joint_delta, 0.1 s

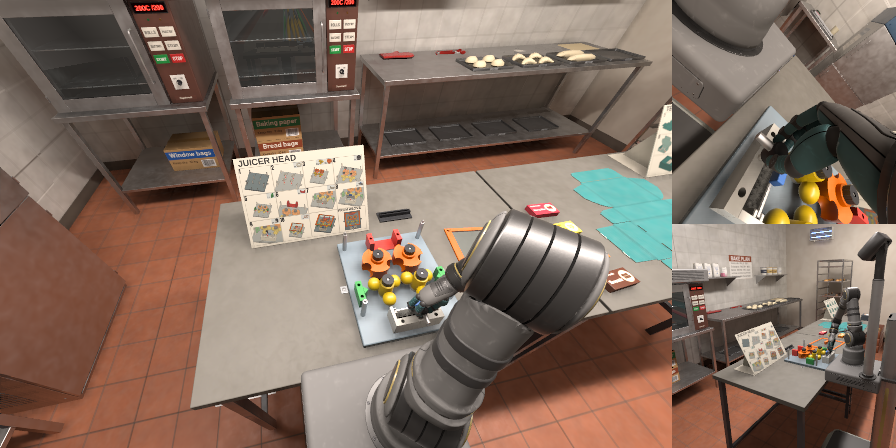R joints 40 8 -11 132 27 72 -154, 243 -123 112, 0 0 -100, 4 100 0, 15, tips 12 26 105, 18 52 105, 3 54 105. Torso joints 591. Base. Head -12 47. Camera 17 142 713, 67 -14 -73, -20 -98 0

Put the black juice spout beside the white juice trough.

R502507499508508485496485t501510498i499493498m500497499 B500500500
